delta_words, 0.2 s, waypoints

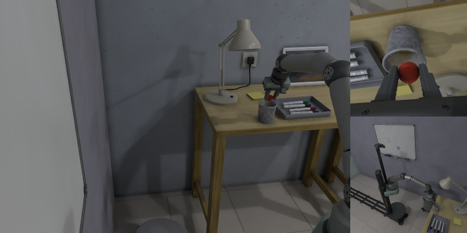R 456 674 1466, -5 91 42, -100 -1 -10, 31. Base. Camera 824, 0 47 88, 100 -1 0

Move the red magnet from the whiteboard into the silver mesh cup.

R right 5 down 15 away 18 tipaway 0 close 10 B500500500
